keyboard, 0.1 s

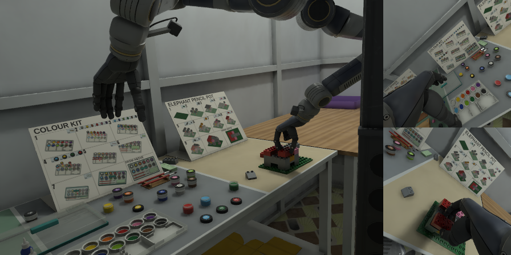R 331 343 1066, -1 100 0, -65 0 76, 26, tips 15 27 124, 24 68 125, 6 68 125, -10 43 56, -22 42 51. L -149 92 629, 0 100 0, 66 0 -75, 96, tips 15 12 123, 21 -106 124, 4 -106 125, -13 -107 122, -28 -104 102. Base. Camera 422, -2 21 98, 100 9 0

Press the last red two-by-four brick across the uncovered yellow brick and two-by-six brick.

R> f1 x15
